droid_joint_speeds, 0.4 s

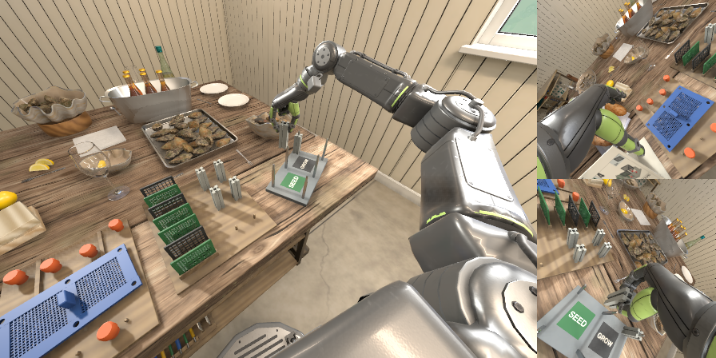R joints 98 54 -86 72 109 -70 -32, 578 -313 222, -1 -3 -100, 67 74 -3, 20, tips 15 28 124, 24 64 125, 7 63 125, -10 42 56, -22 42 51. L joints 111 93 -70 118 -87 93 -154, 354 413 324, 1 -1 -100, -100 0 -1, 96, tips 15 12 123, 21 -106 124, 4 -106 125, -13 -107 122, -28 -104 102. Torso joints 335. Base. Camera 95 -34 546, 64 -30 -71, -42 -91 0

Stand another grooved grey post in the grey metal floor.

[-0.05, -0.05, -0.03, -0.22, -0.13, 0.12, 0.17, 0.94, 0.000, 0.000, 0.000, 0.000, 0.000, 0.000, 0.000, 0.000, 0.000, 0.000, 0.000, 0.000, 0.000, 0.000, 0.000, 0.00, 0.00, 0.00, 0.00, 0.00, 0.00, 0.00, 0.00, 0.000, 0.000, 0.000, 0.000, 0.000, 0.000, 0.000, 0.000, 0.000, 0.000, 0.000, 0.000, 0.000, 0.000, 0.000, 0.000, 0.000, 0.000, 0.000]
